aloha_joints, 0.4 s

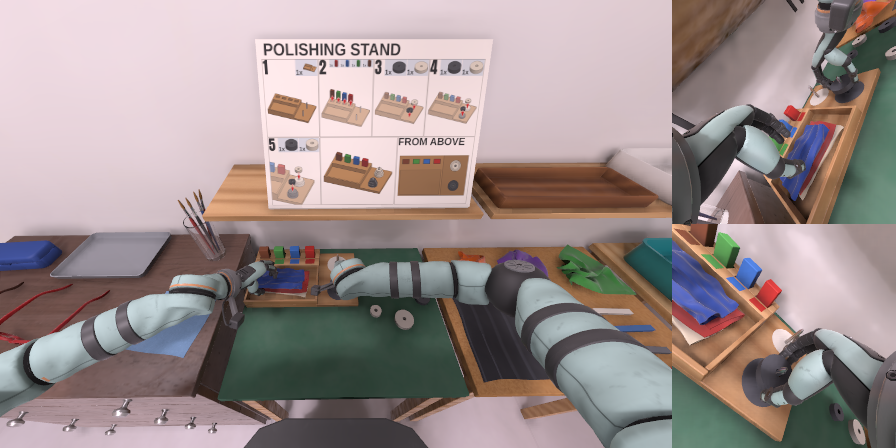R joints 67 29 -82 94 50 -84 118, 499 -7 51, 0 7 -100, 100 0 0, 45, tips 12 8 105, 18 66 105, 3 66 105. L joints 28 62 -43 123 40 -51 55, 458 181 118, 22 -13 -97, -84 48 -26, 36, tips 13 -15 105, 18 -63 105, 3 -64 105. Torso joints 251. Base. Head 0 37. Camera 141 1 641, 72 0 -70, 0 -100 0
[0.487, 1.080, -0.744, 2.152, 0.703, -0.896, 0.954, 0.45, 0.013, -0.015, 0.105, 0.018, -0.063, 0.105, 0.003, -0.064, 0.105, 1.175, 0.503, -1.428, 1.637, 0.869, -1.458, 2.052, 0.56, 0.012, 0.008, 0.105, 0.018, 0.066, 0.105, 0.003, 0.066, 0.105, 0.251, 0.000, 0.000, 0.000, -0.002, 0.650]

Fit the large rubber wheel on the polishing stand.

[0.487, 1.080, -0.744, 2.152, 0.703, -0.896, 0.954, 0.45, 0.013, -0.014, 0.105, 0.018, -0.064, 0.105, 0.003, -0.064, 0.105, 1.161, 0.491, -1.436, 1.613, 0.843, -1.435, 2.045, 0.37, 0.013, 0.025, 0.103, 0.018, 0.055, 0.103, 0.003, 0.059, 0.104, 0.251, 0.000, 0.000, 0.000, -0.002, 0.650]
